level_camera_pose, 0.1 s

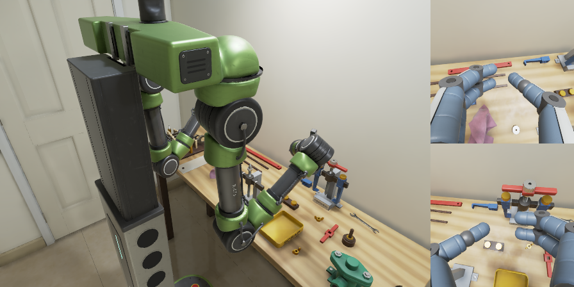R 357 567 863, 50 64 58, 75 0 -66, 31, tips 0 -24 129, 12 23 130, -12 23 130. L 154 566 1134, 70 64 32, 41 0 -91, 16, tips 0 17 146, 12 -16 147, -12 -16 146. Base. Camera 1679, -1 50 87, 100 2 0
R589642466550564558575500434031t500500500i500500500m500500500 L538642533570564532541500409016t500500500i500500500m500500500 B500500500

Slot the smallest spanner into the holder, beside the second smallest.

R589642466551564558575500434031i500501500 L538642534570564532541500409016t500501500m500499500 B501485500
